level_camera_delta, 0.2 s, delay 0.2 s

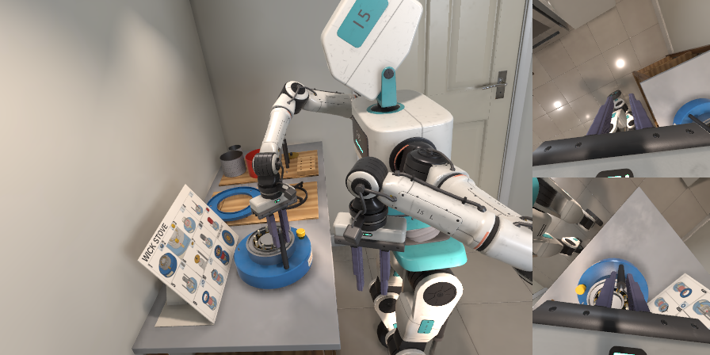R -71 655 854, 0 100 0, -86 0 -51, 24. L 124 572 550, 0 100 0, -92 0 40, 37. Base. Camera 829, -8 45 89, 98 18 0

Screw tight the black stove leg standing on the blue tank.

R499500500500393500500 L500500500 B500500500
